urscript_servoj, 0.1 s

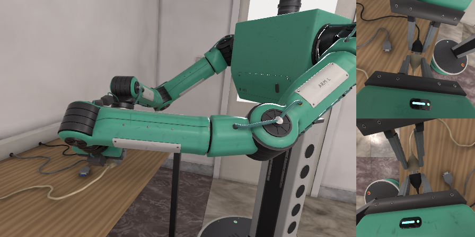R joints 47 25 -51 94 -126 83 -7, 644 -74 893, 21 33 -92, 83 -55 -1, 30. L joints 59 3 -48 47 -94 95 -91, 669 -35 894, -40 -59 -70, -83 56 0, 30. Torso joints 680. Camera 794 531 1169, -49 -83 -25, -87 49 6
servoj([0.8146, 0.4330, -0.8835, 1.6336, -2.2011, 1.4459, -0.1213]) # right
rq_move(186) # right
servoj([1.0212, 0.0605, -0.8296, 0.8127, -1.6433, 1.6508, -1.5932]) # left
rq_move(186) # left
set_torso([0.680])

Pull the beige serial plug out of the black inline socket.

servoj([0.8146, 0.4331, -0.8835, 1.6343, -2.2000, 1.4460, -0.1225]) # right
rq_move(211) # right
servoj([1.0227, 0.0627, -0.8289, 0.8086, -1.6424, 1.6516, -1.5976]) # left
rq_move(211) # left
